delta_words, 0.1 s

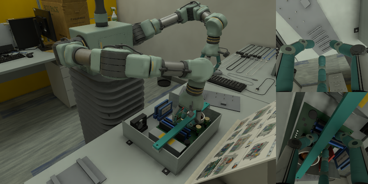R 184 487 573, -8 99 7, -69 -10 71, 47, tips 0 -18 150, 28 26 152, -27 26 152. L 364 403 891, 0 100 -1, -51 -1 -86, 39, tips 0 28 147, 24 -14 147, -24 -14 146. Base. Camera 587, -1 51 86, 100 2 0

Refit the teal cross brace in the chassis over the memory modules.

R left 2 up 1 away 5 tipnear 2 tipright 2 open 15t500478494i508497495m491497495 L right 0 open 1t500500500i500500500m500500500 B500500500
